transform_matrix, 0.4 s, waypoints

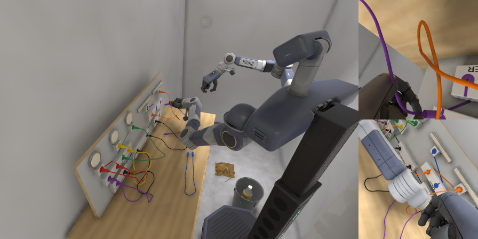R 565 -70 288, 5 -1 -100, 27 96 1, 11, tips 17 28 106, 18 65 108, 6 43 74, -10 40 66, -21 40 59. L 755 112 166, 81 58 3, -43 57 70, 0, tips 17 -36 106, 20 -52 108, 6 -45 63, -10 -42 56, -22 -42 51. Base. Camera -244 697 878, 67 -45 -59, -55 -84 2
right matrix: -0.963 0.265 0.051 0.565 0.265 0.964 -0.008 -0.070 -0.051 0.006 -0.999 0.288; gripper: 0.011; thumb: 0.017 0.028 0.106; index: 0.018 0.065 0.108; middle: 0.006 0.043 0.074; ring: -0.010 0.040 0.066; little: -0.021 0.040 0.059
left matrix: -0.389 -0.435 0.813 0.755 0.584 0.566 0.582 0.112 -0.713 0.700 0.034 0.166; gripper: 0.000; thumb: 0.017 -0.036 0.106; index: 0.020 -0.052 0.108; middle: 0.006 -0.045 0.063; ring: -0.010 -0.042 0.056; little: -0.022 -0.042 0.051
base: 0.000 0.000 0.000

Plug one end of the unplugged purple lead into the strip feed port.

right gripper: 0.012; thumb: 0.017 0.028 0.107; middle: 0.006 0.044 0.074
left matrix: -0.244 -0.434 0.867 0.748 0.682 0.559 0.471 0.101 -0.690 0.706 0.160 0.168; thumb: 0.018 -0.047 0.100; index: 0.021 -0.042 0.101
